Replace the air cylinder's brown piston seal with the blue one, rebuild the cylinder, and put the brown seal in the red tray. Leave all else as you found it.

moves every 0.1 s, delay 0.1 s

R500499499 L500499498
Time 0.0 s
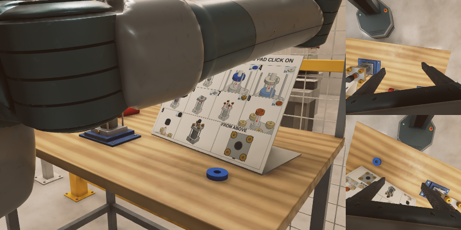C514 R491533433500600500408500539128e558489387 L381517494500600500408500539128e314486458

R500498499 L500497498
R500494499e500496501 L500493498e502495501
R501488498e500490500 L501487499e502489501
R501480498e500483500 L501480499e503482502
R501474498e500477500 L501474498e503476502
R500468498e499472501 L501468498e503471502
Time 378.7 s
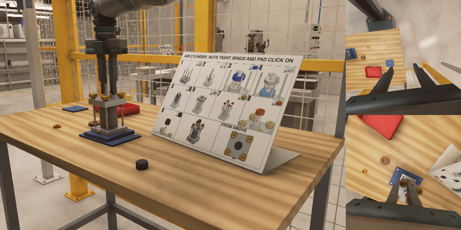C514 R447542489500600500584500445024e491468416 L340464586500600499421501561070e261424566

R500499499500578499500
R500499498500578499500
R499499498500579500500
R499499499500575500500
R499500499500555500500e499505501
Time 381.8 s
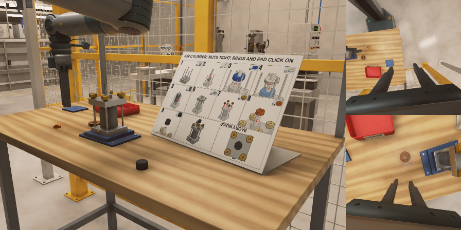C514 R401560504500600499555499416038e470485455 L340464586500600499421501561070e261424566

R473536508501468500500e479514520
R484522504501477500500
R492511502501486501500
hold
hold
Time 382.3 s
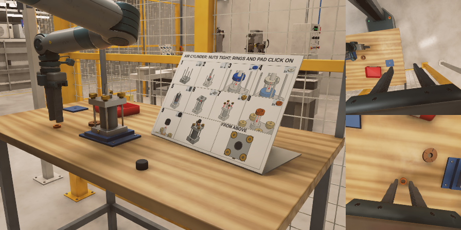C514 R394570506500600500577500436038e464488460 L340464586500600499421501561070e261424566

R500499498500500500500
hold
hold
R501505499
R501512499
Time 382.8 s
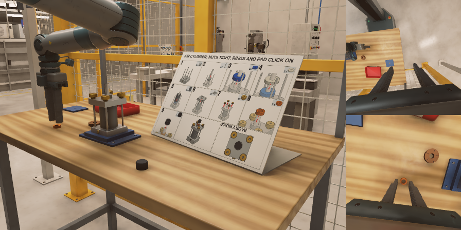C514 R394570506500600500577500436038e464488460 L340464586500600499421501561070e261424566

R501515498
R501514498
R500509498
R500505499
hold
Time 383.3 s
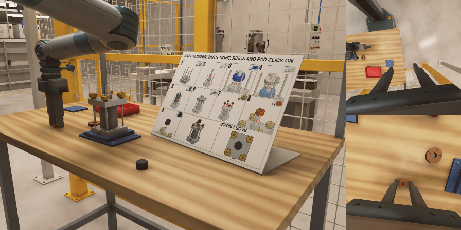C514 R394575506500600500577500436038e463491459 L340464586500600499421501561070e261424566

hold
hold
R500499499500500500462
hold
hold
hold
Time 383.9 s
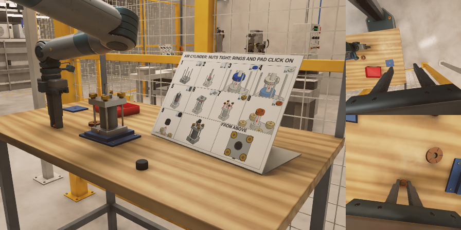C514 R394575506500600500577500436025e463492459 L340464586500600499421501561070e261424566

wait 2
R502487497
R505473496
R514456492
R522445487e525463487
R532440482e531457479
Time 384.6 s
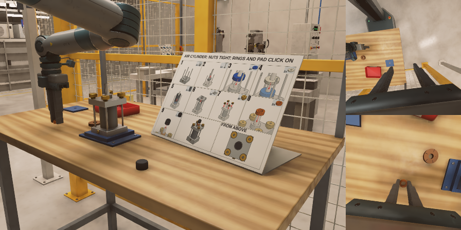C514 R396567505500600500577500436025e467485458 L340465586500600499421501561070e261424566

R538439478
R543442475
R546444473
R550448471
R553452470
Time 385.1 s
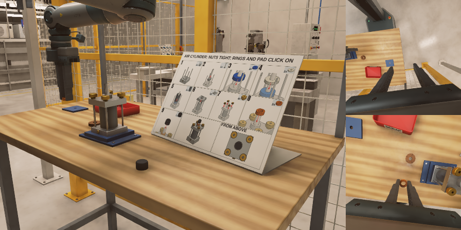C514 R412544497500600500577500436025e481469444 L340464586500600499421501561070e261424566

R556457469
R559462467e526470437
R561472465e523477432
R562481465500500500500e519483430
R555493469e513493439
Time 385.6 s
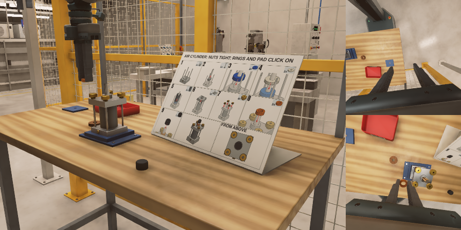C514 R434529485500600500577500436025e491458418 L340464586500600499421501561070e261423566

R545502475e508500452
R528504483e504502470
Re502501485
R505501496
hold
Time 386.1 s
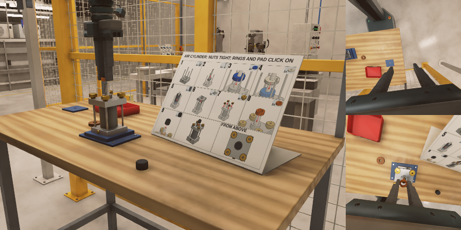C514 R448529477500600500577500436025e493458405 L340464586500600499421501561070e261424566

hold
hold
R499500499
R499501500
R499504500
R499507500
